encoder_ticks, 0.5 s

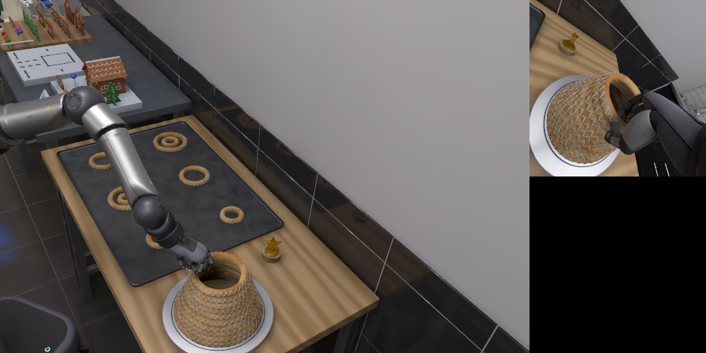R joints 145 57 -94 77 -91 38 106, 56 -733 140, 0 0 -100, 21 -98 0, 3, tips 15 30 90, 15 53 92, 6 38 53, -8 36 47. Torso joints 774. Base. Camera -652 -1095 1022, 77 23 -60, 35 -93 9
3702,2691,978,2925,1014,2477,3256,3,15,30,90,15,53,92,6,38,53,-8,36,47,774,0,0,2048

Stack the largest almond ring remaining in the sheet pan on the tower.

3697,2676,962,2926,1003,2497,3278,10,15,24,91,15,58,92,6,37,53,-8,35,47,774,0,0,2048
